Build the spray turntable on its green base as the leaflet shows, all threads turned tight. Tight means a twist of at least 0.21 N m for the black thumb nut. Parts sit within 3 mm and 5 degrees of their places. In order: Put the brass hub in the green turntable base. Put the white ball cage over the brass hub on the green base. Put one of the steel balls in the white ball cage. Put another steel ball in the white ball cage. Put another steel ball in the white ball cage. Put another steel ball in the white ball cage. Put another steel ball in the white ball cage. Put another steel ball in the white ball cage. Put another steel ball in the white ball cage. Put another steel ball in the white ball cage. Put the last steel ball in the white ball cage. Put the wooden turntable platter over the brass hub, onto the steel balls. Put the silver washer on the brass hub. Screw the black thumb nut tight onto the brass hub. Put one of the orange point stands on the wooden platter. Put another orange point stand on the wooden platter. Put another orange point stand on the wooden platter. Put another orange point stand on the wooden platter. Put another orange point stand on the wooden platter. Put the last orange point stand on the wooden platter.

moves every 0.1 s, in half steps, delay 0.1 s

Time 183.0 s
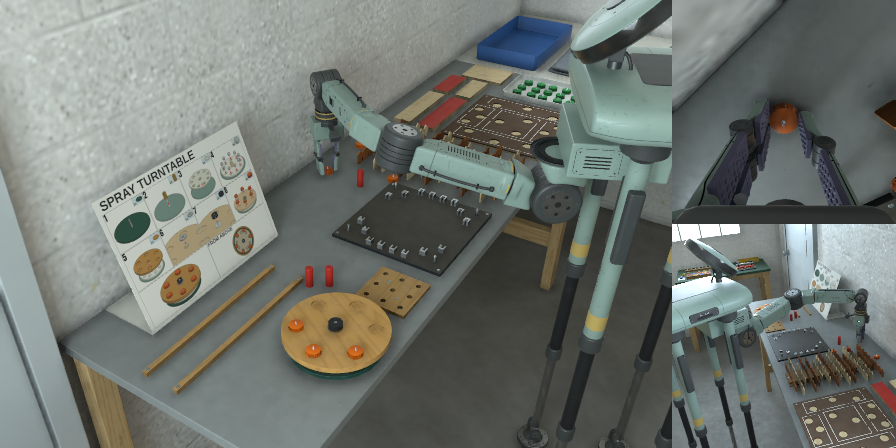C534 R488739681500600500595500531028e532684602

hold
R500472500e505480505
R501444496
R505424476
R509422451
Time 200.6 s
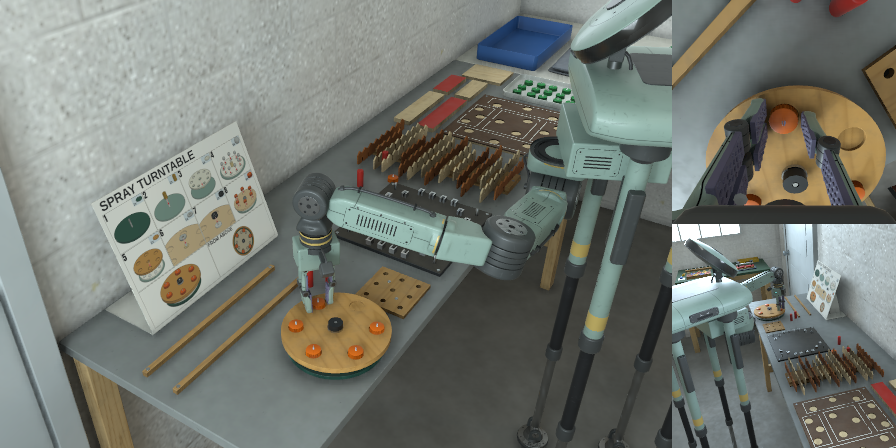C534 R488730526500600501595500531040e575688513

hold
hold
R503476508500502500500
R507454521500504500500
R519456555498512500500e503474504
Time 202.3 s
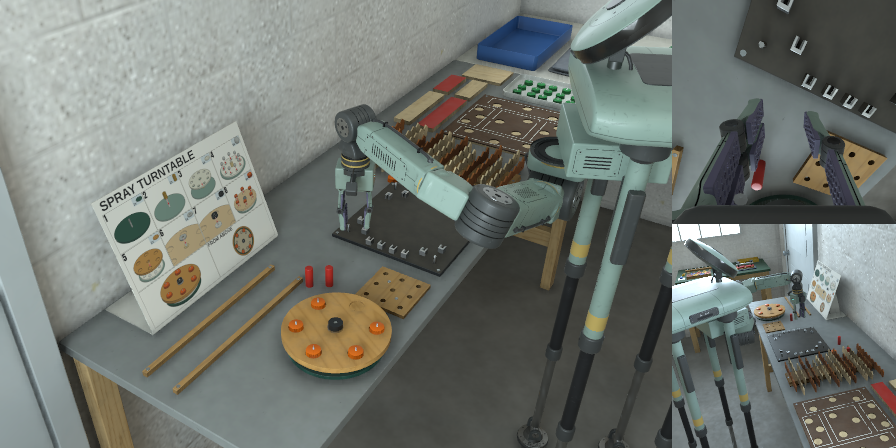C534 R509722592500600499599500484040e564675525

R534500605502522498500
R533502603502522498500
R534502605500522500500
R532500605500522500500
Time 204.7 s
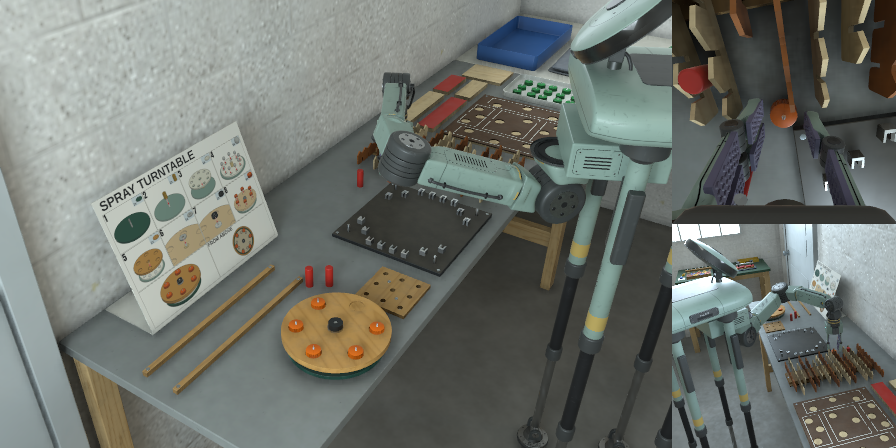C534 R534738670500600500575500433040e533679580

hold
hold
hold
R500500500500500500460
hold
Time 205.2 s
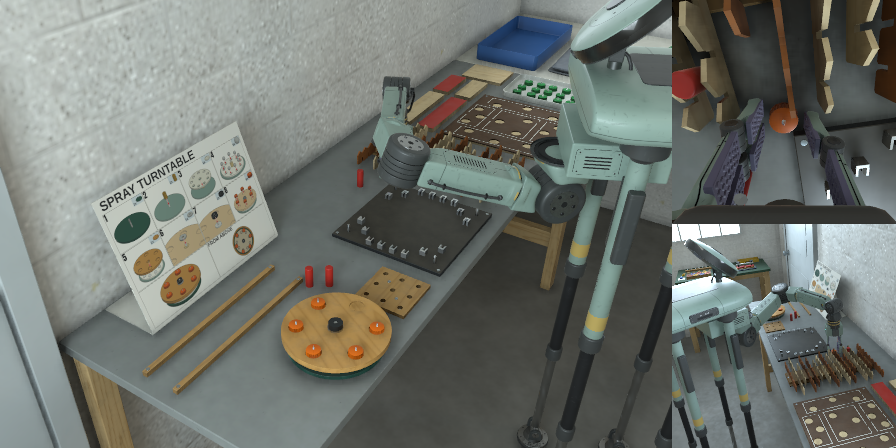C534 R534739670500600500575500433040e533680580

hold
hold
hold
hold
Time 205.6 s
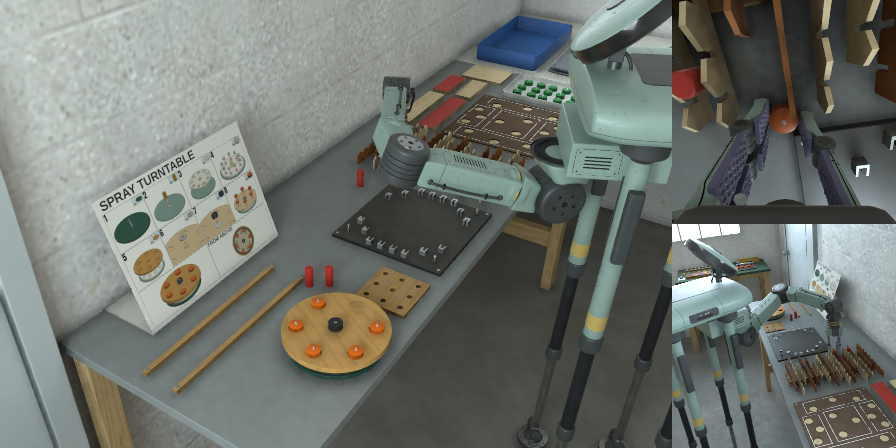C534 R533739670500600500575500434028e533680580

hold
hold
R500472500
R498444498
R496422485500498500500e513462490
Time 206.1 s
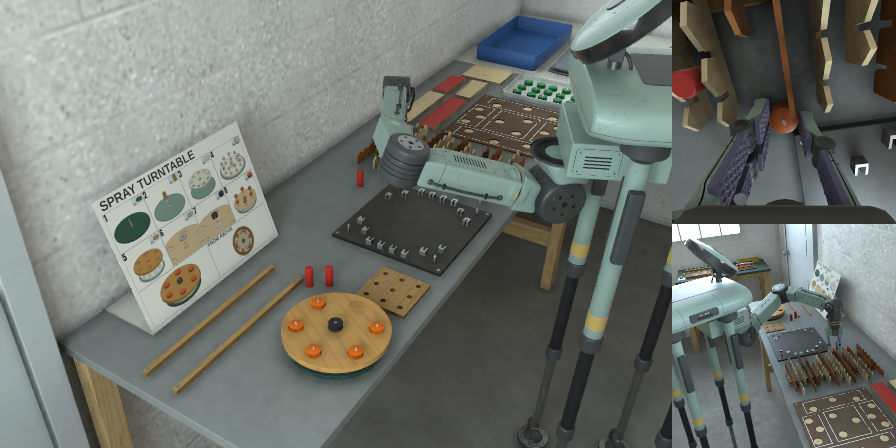C534 R534735670500600500575500433028e533678580

R494418469500494500500e518460474
R490444438500488500500e520474444
R484476409498482498500e523488416
R480494394498478498500e529498401
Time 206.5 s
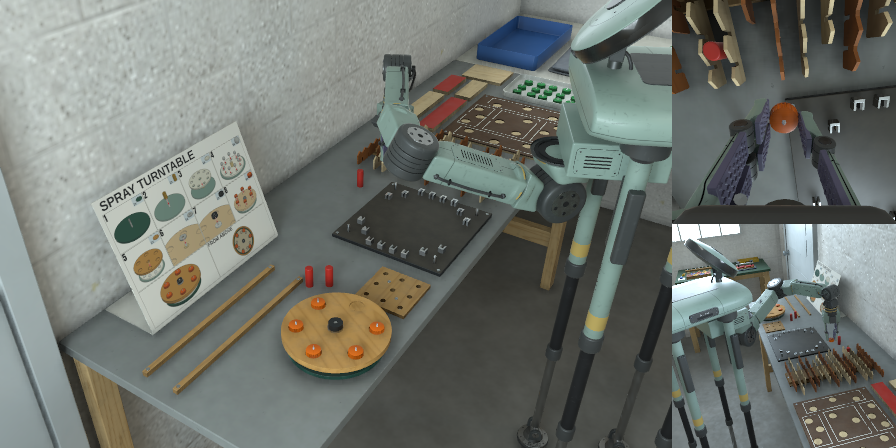C534 R532722660500600500579501438028e538672568

R482498395500478500500e533504404
R482500395498478500500e539506406
R480500392498476500500e544508409
R480502394498478498500e548510414
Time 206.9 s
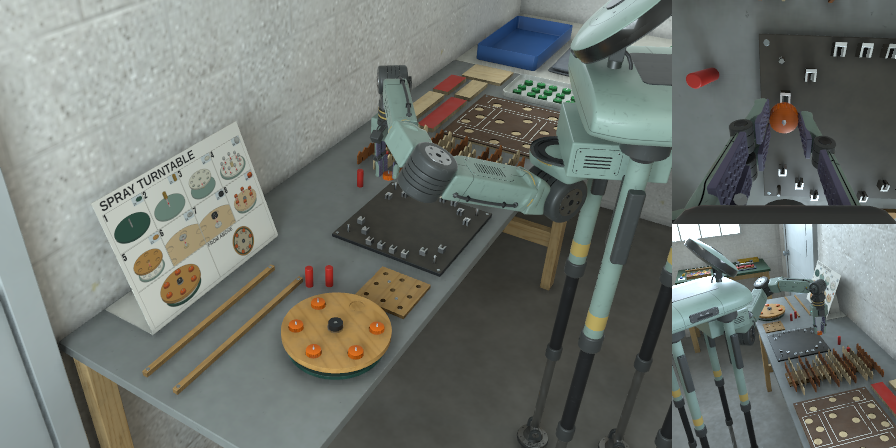C534 R528721637500600500588500453028e546673547

R482500397500478500500e551512418
R482502395498478500500e555512423
R482502395498478500500e558512429
R480500394498478500500e562514432
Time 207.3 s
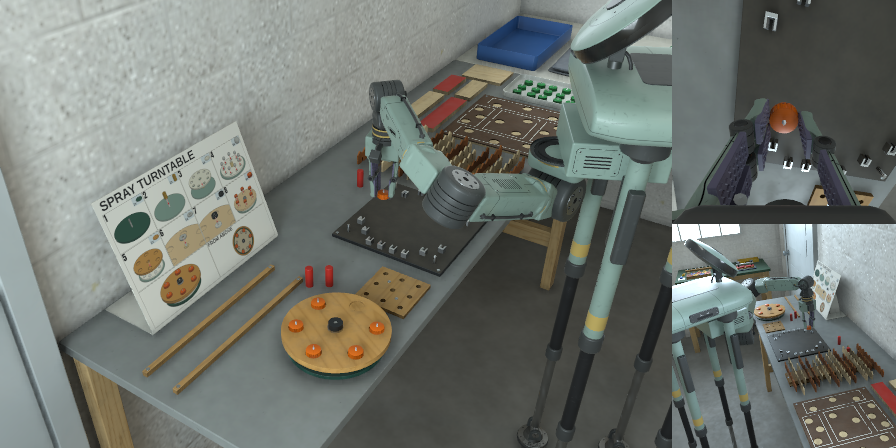C534 R524721614500600500595500468028e558676530

R480500394500478500500e563514440
R482500395500478500500e561512448
R482500395498478500500e559512453
R480500394498478500500e556510461
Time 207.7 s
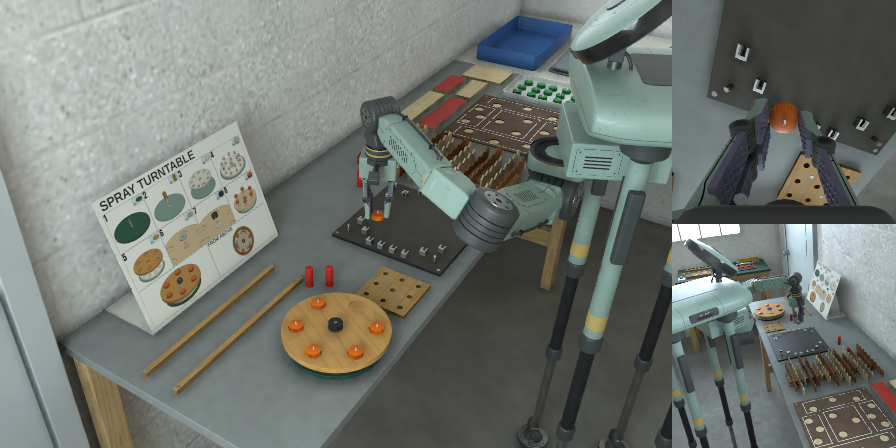C534 R520721591500600501599500485028e572679517

R480500396498478500500e553512465
R482500395498478500500e551514468
R482500397498478500500e554492477
R482500395500478500500e557474483
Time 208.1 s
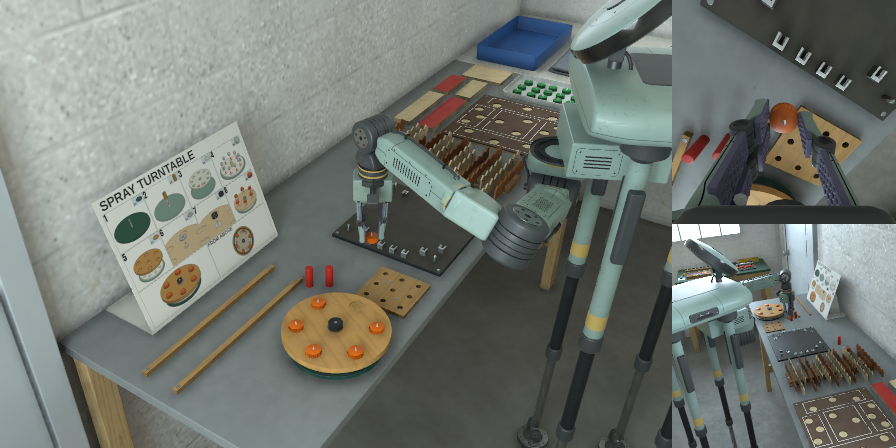C534 R515721568500600501600500501028e584681510

R482500397500478502500e548482486
R480500394498478502500e536500487
R480502396498480500500e523506491
R481506399498480500500e519506492
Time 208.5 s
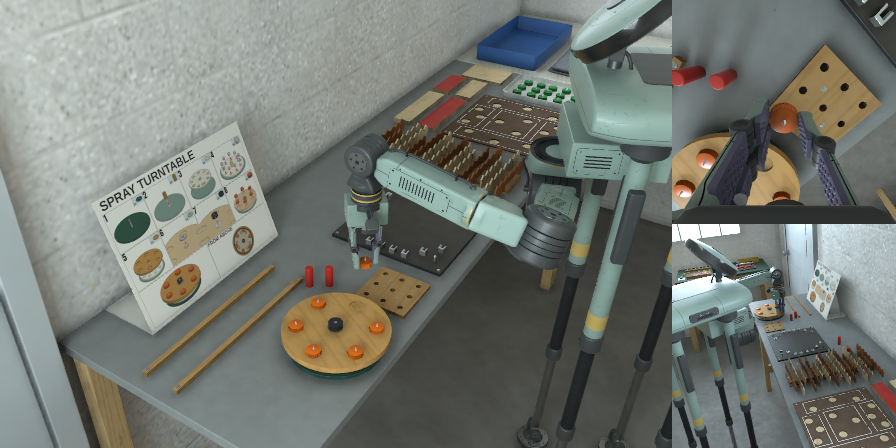C534 R511721542500600501598500519028e592679508

R483510403498480500500e517508492
R487518428498484500500
R491524458500490502500
R496522483
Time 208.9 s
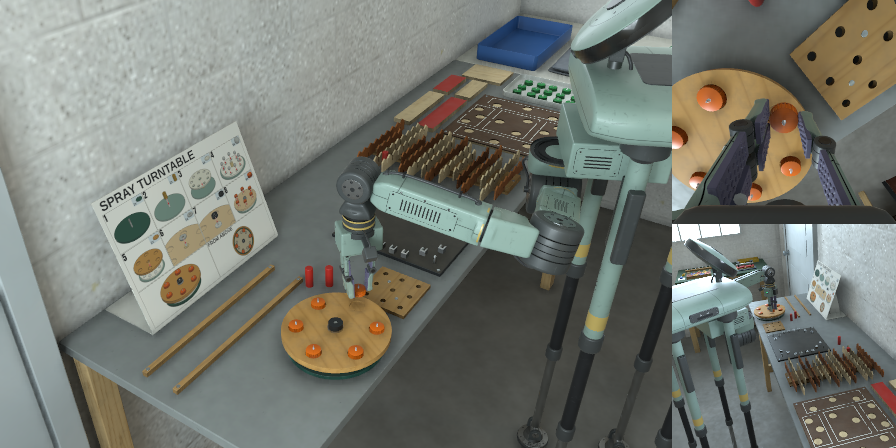C534 R508725526500600501595500531028e594682506

R499514496
R500508502
hold
hold
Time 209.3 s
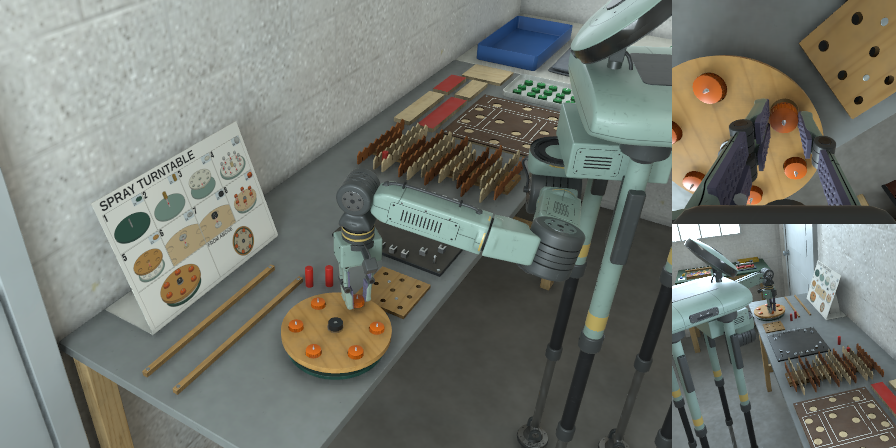C534 R508727526500600500595500531028e595683506

hold
R500502500
R500504500
R500508500
R500510500
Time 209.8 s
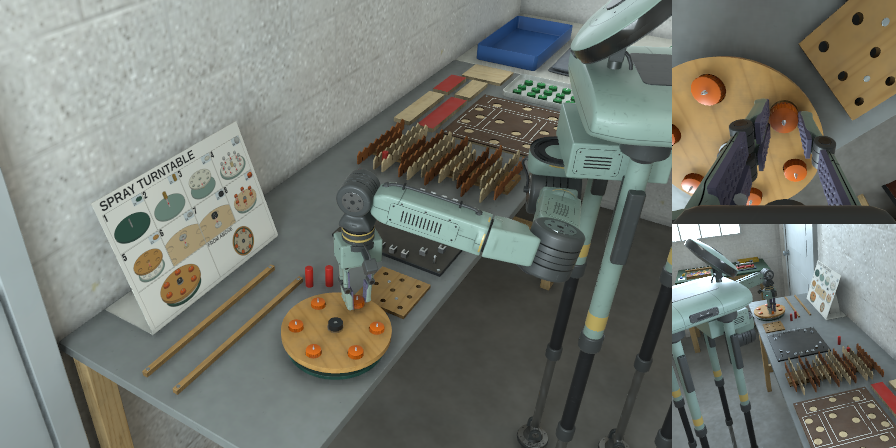C534 R508728526500600500595500531028e595684506

R500510500
R500508500
hold
hold
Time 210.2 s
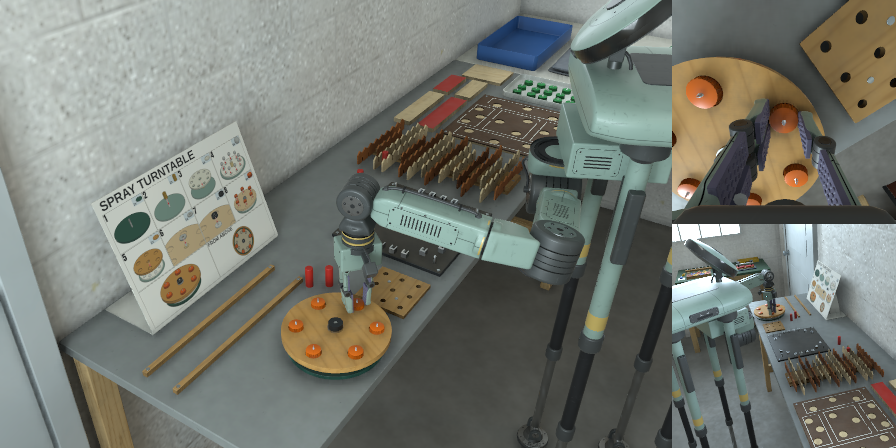C534 R508730526500600500595500531028e595685505

hold
R500500500500500500511
hold
hold
hold
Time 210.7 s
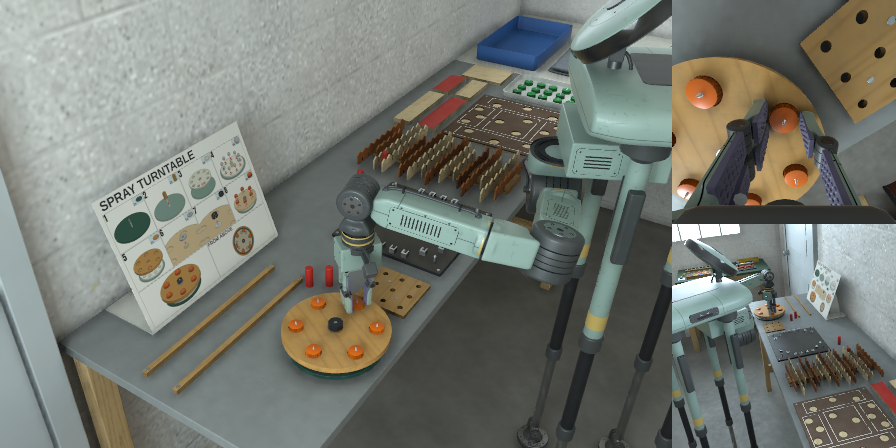C534 R508730526500600500595500531038e595685505

hold
hold
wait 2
R502476498
R511452493e509470505
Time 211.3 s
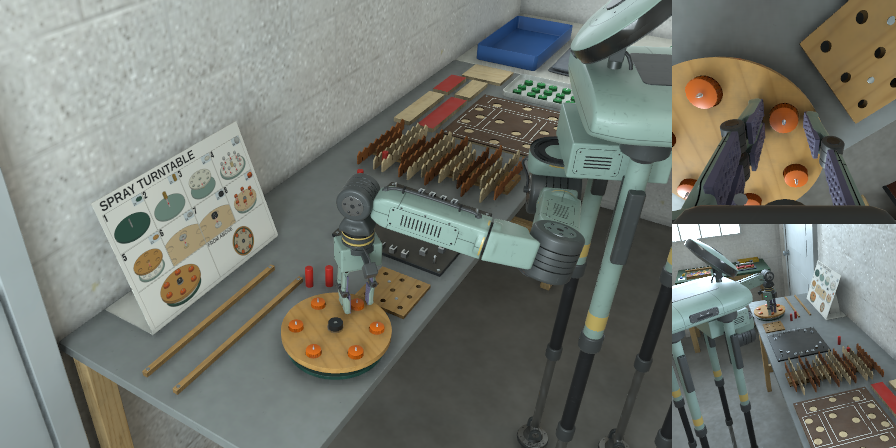C534 R508728526500600500595500531039e595684506

R533438480
R555438465
R568442457
R573448455e567482495
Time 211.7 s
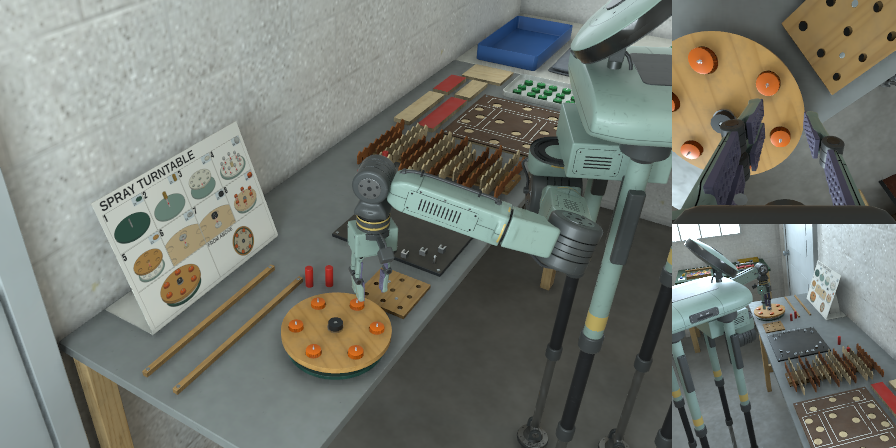C534 R519715519499600500595501531039e605679505

R573450453e567478499
R571454455e560482502
R557464463e548486502
R537476477e533480506
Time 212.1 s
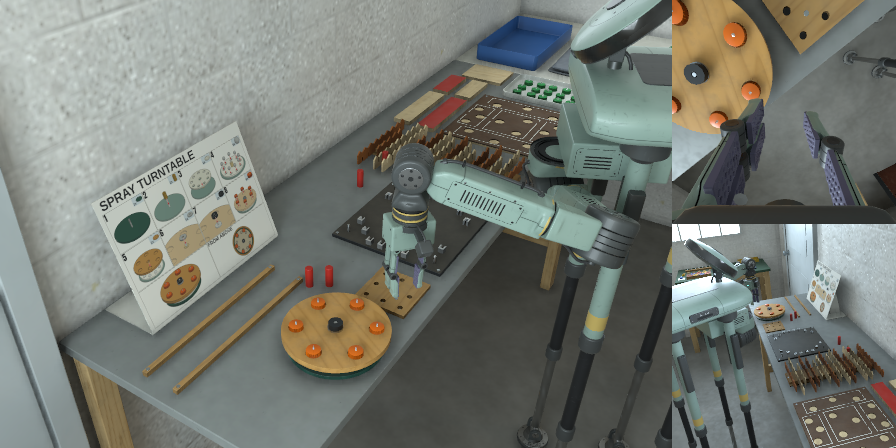C534 R533705510499600500595501531039e618675505

R518488488e517482506
hold
hold
hold
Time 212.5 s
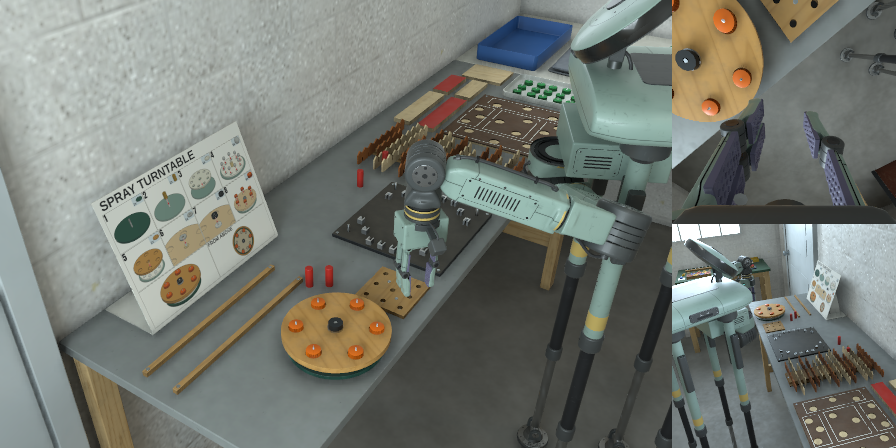C534 R536703509500600500595500531039e621673506

hold
hold
hold
hold
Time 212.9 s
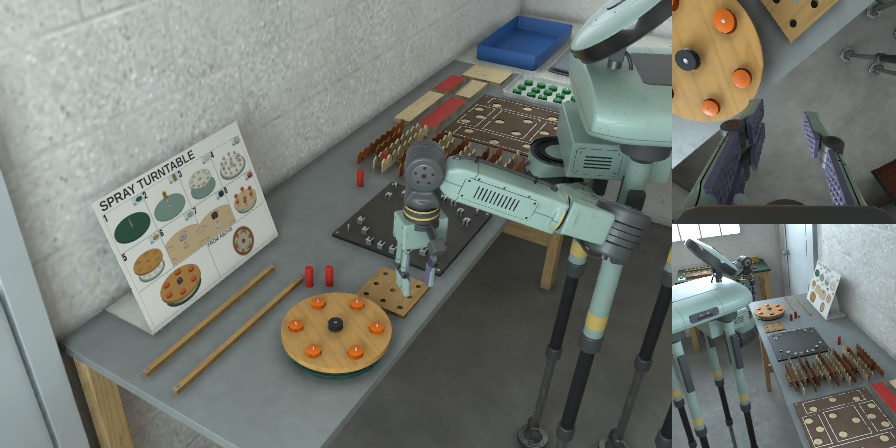C534 R536703509500600500595500531039e621673506

hold
hold
hold
hold
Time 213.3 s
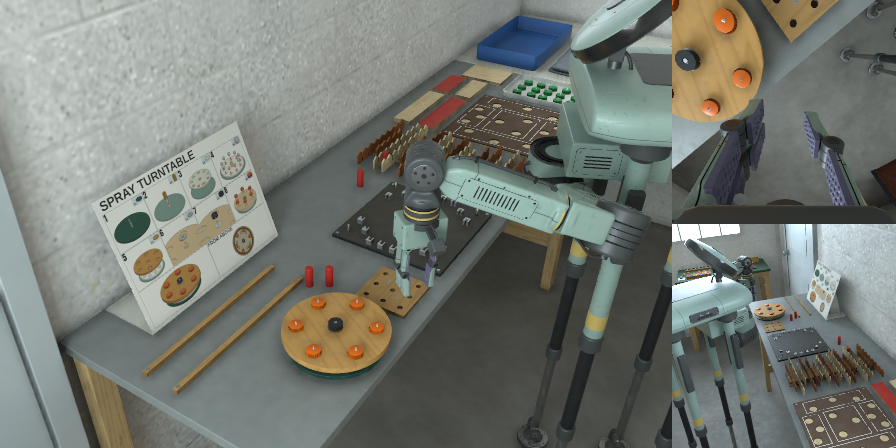C534 R536703509500600500595500531039e621673506

done
